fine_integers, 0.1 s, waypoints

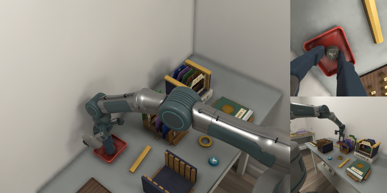R 696 293 20, -14 6 -99, -88 46 15, 41. Base. Camera -78 592 1159, 58 -38 -72, -61 -79 -8
69648,29300,2018,15810,-26056,-1859,4118,0,0,0

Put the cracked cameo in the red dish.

69520,29299,2075,15813,-26108,-2003,4119,106,10,0
